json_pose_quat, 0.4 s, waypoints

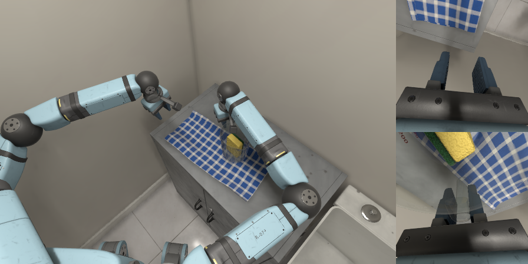R 626 -440 1055, 0 -1 -100, -33 94 -1, 22. L 643 -183 1111, 8 -7 -99, -76 64 -11, 40. Camera 78 -403 1839, 54 9 -84, 4 -100 -8
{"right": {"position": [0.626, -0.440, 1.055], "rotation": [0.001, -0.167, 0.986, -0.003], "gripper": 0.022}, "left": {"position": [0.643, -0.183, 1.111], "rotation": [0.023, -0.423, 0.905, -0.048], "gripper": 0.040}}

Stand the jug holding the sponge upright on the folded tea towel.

{"right": {"position": [0.644, -0.403, 1.036], "rotation": [-0.001, -0.168, 0.986, -0.002], "gripper": 0.000}, "left": {"position": [0.643, -0.183, 1.112]}}
